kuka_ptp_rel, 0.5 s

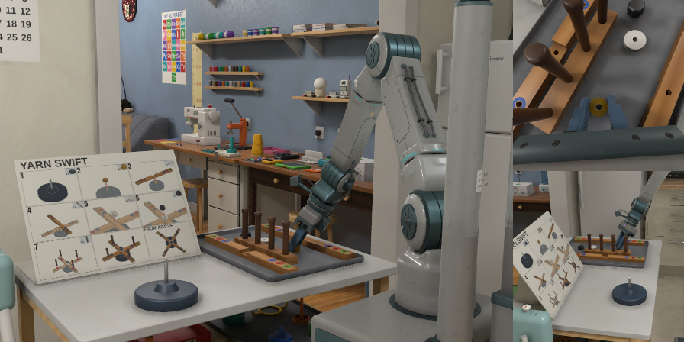R joints 30 33 9 118 64 20 70, 568 -122 870, 46 23 -86, 45 -89 0, 27. Torso joints 497. Camera -580 978 1310, 75 -64 -15, -64 -76 1

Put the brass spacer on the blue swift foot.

PTP_REL {A1 -9.77, A2 -12.57, A3 -9.58, A4 -2.19, A5 -16.41, A6 12.64, A7 20.13}
GRIP(0.0)
